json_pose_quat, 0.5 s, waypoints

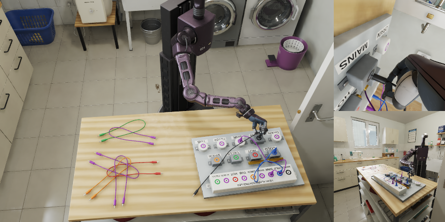R 715 -208 84, 71 -60 -38, 64 77 -1, 0, tips 13 31 90, 16 44 91, 5 36 54, -8 33 49, -18 34 43. Base. Camera 1034 -1129 1427, -46 40 -79, 68 73 -3
{"arm": {"position": [0.715, -0.208, 0.084], "rotation": [0.520, 0.281, 0.782, -0.194], "gripper": 0.000, "thumb": [0.013, 0.031, 0.090], "index": [0.016, 0.044, 0.091], "middle": [0.005, 0.036, 0.054], "ring": [-0.008, 0.033, 0.049], "little": [-0.018, 0.034, 0.043]}, "base": [0.000, 0.000, 0.000]}

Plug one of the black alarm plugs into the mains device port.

{"arm": {"position": [0.715, -0.209, 0.074], "rotation": [0.518, 0.281, 0.784, -0.196], "thumb": [0.017, 0.048, 0.079], "index": [0.020, 0.028, 0.079], "middle": [0.005, 0.037, 0.053], "ring": [-0.008, 0.035, 0.047], "little": [-0.018, 0.035, 0.043]}}
